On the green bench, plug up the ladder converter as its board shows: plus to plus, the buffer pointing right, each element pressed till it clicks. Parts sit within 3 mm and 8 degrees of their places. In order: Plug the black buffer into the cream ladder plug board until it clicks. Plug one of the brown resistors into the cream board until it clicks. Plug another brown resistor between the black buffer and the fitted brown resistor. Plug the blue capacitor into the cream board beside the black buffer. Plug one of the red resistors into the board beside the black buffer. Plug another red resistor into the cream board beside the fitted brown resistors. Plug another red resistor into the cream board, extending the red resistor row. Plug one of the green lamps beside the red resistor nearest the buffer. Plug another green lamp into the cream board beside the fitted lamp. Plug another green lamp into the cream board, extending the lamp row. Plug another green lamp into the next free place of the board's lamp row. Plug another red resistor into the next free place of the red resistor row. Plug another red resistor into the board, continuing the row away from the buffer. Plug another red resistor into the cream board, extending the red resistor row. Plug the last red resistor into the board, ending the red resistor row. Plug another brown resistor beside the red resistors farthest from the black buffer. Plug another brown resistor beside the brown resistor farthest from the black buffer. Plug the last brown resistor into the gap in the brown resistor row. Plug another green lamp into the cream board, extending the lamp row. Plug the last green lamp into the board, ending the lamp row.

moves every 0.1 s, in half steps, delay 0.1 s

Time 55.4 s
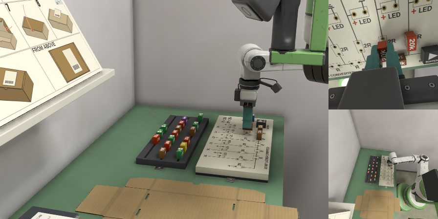C517 R567626597500600500526500597015e649563572

R500522500
R500524500
R500526500
R500526500
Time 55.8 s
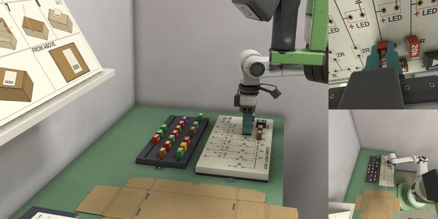C517 R567630597500600500526500597015e649566572

R500532500
R500526500
R500518500
R500508500
R500498500
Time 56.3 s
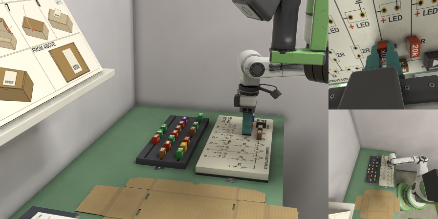C517 R567630597500600500526500597015e649567572

hold
R500496500
hold
hold
R500500500
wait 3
R500500500500500500514
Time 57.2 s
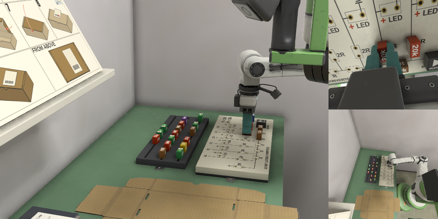C517 R567630597500600500526500597015e649567572

hold
hold
hold
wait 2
R500492500
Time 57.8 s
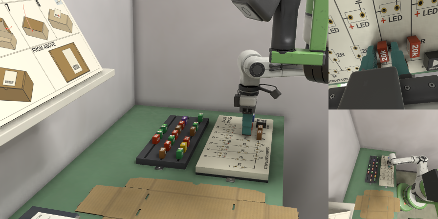C517 R567630597500600500526500597029e649567572

R500474500
R496464502500496500500
R482466506500486500500
R461478514500468500500
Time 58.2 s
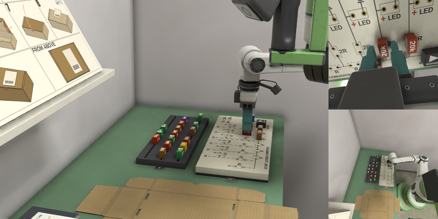C517 R567626597500600500525500597029e649564573

R432488527500444500500
R407496534500422500500
R390500539500408500500e394486555
R384500542500402500500e386484550
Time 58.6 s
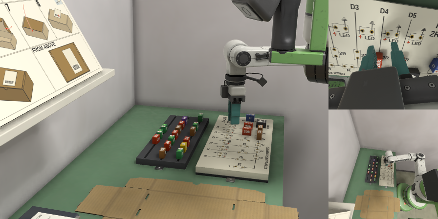C517 R553623603500600500487500599029e636561581

R381500542500400500500e381482542
R384500542502402501500e383488532
R392500540502408501500e389492521
R408502536502422501500e407496511
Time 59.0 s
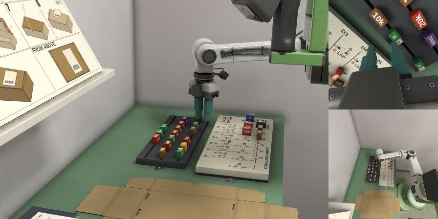C517 R528623611501600500424501566029e611558590

R436510524502446501500e434504504
R464516513500468500500e462506500
R487512506
hold
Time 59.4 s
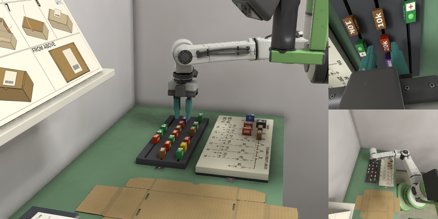C517 R514625617501600500404501528029e595558592

hold
hold
R500518500502498501500
R501532498
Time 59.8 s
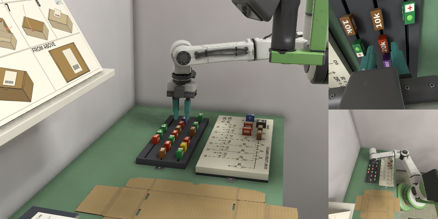C517 R513625617501600500404501527029e595558592

R501532498
R500520500
R500512500
hold
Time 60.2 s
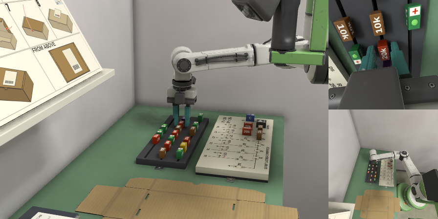C517 R513631617500600501403500526029e595562592

hold
R500498500499500502471
hold
hold
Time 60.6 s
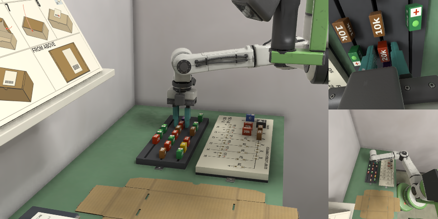C517 R513632617500600500403500526029e595562591

hold
hold
hold
hold
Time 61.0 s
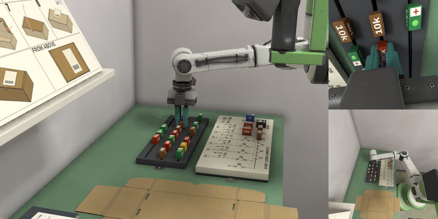C517 R513632617500600500403499526015e595562591

hold
R500478500
R503456499
R514442492501510498500e514466504
R529444480498526499500e534464502
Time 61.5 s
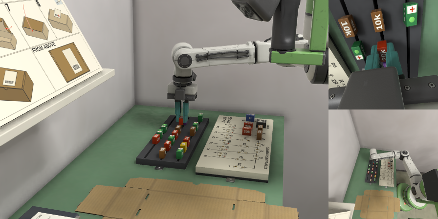C517 R514626617500600500404499527015e596560592

R557458464498550499500e565474497
R582474449500574500500
R599488436500590500500
R610496431498598499500
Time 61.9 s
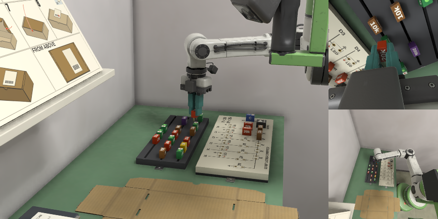C517 R527618608500600501423499564015e609555591

R614502429497600501500e617510461
R612502428497600501500e612508454
R605508431498596499500e604516448
R593516439498586499500e590520447
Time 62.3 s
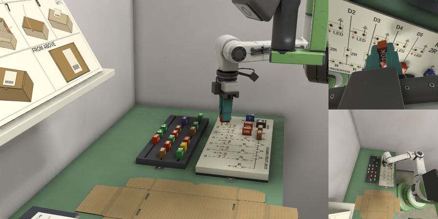C517 R551618593500600501485499599015e633557583

R569528455498562499500
R543536472498538499500
R520526486500518500500
R508510495500506500500
